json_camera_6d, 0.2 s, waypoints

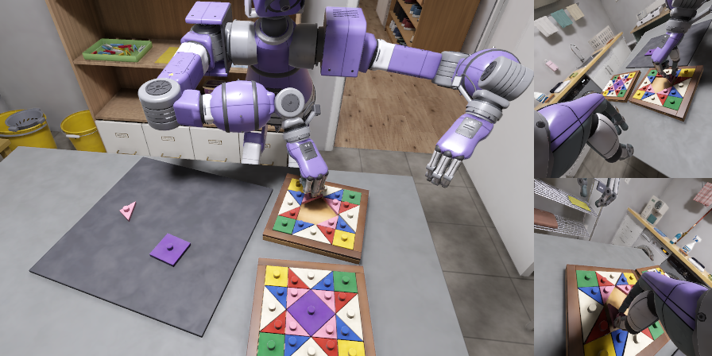R 111 31 835, -1 74 67, 48 59 -65, 1, tips 15 35 125, 16 59 126, 7 44 69, -10 41 61. L 381 -11 740, -1 74 67, 73 -45 51, 25, tips 15 -27 124, 21 -67 125, 4 -67 125, -12 -67 122. Base. Camera 638, 1 -74 -67
{"right": {"position": [0.111, 0.031, 0.835], "rotation": [0.878, -0.318, 0.358, 0.479, 0.593, -0.647], "gripper": 0.001, "thumb": [0.015, 0.035, 0.125], "index": [0.016, 0.059, 0.126], "middle": [0.007, 0.044, 0.069], "ring": [-0.010, 0.041, 0.061]}, "left": {"position": [0.381, -0.011, 0.740], "rotation": [-0.681, -0.494, 0.541, 0.732, -0.453, 0.509], "gripper": 0.025, "thumb": [0.015, -0.027, 0.124], "index": [0.021, -0.067, 0.125], "middle": [0.004, -0.067, 0.125], "ring": [-0.012, -0.067, 0.122]}, "base": [0.000, 0.000, 0.000]}

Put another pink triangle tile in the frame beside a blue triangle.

{"right": {"position": [0.111, 0.038, 0.845], "rotation": [0.874, -0.326, 0.361, 0.486, 0.601, -0.634], "gripper": 0.001, "thumb": [0.015, 0.040, 0.123], "index": [0.017, 0.053, 0.124], "middle": [0.007, 0.044, 0.069], "ring": [-0.010, 0.041, 0.061]}, "left": {"position": [0.381, -0.011, 0.740], "rotation": [-0.688, -0.491, 0.534, 0.726, -0.462, 0.510], "gripper": 0.025, "thumb": [0.015, -0.027, 0.124], "index": [0.021, -0.067, 0.125], "middle": [0.004, -0.066, 0.125], "ring": [-0.012, -0.067, 0.122]}, "base": [0.000, 0.001, 0.000]}
